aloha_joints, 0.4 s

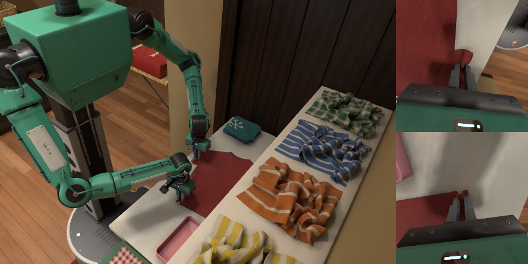R joints 33 5 -72 78 32 -85 148, 453 67 794, 0 1 -100, -99 -14 0, 11. L joints 3 49 -45 109 36 -76 -37, 357 300 794, -1 0 -100, -99 -13 0, 11. Torso joints 824. Base. Camera 950 -490 1812, -45 60 -66, 78 62 3
[0.056, 0.853, -0.789, 1.907, 0.628, -1.325, -0.649, 0.10, 0.569, 0.086, -1.259, 1.360, 0.564, -1.482, 2.584, 0.10, 0.824, 0.000, 0.000, 0.000]

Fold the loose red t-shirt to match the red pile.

[0.067, 0.844, -0.792, 1.887, 0.625, -1.322, -0.658, 0.05, 0.574, 0.078, -1.255, 1.337, 0.568, -1.474, 2.572, 0.05, 0.823, 0.000, 0.000, 0.000]
